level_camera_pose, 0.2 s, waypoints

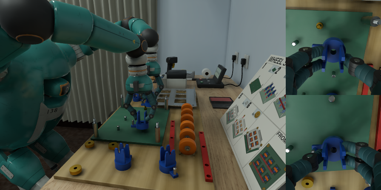R -13 254 591, 4 100 0, 98 -4 -21, 22, tips 0 -19 143, 12 20 145, -12 20 145. L 22 230 752, -1 100 0, 97 1 -23, 23, tips 0 20 145, 12 -20 146, -12 -20 146. Base. Camera 1083, -1 29 96, 100 4 0
R497564398504600500598496479022t500500500i500500500m500500500 L506558438499600500597501477023t500500500i500500500m500500500 B500500500

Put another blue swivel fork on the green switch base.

R497567397503600500598497479008t500527487i500477491m500478492 L506559438499600500598501478008t500483494i500514496m500514496
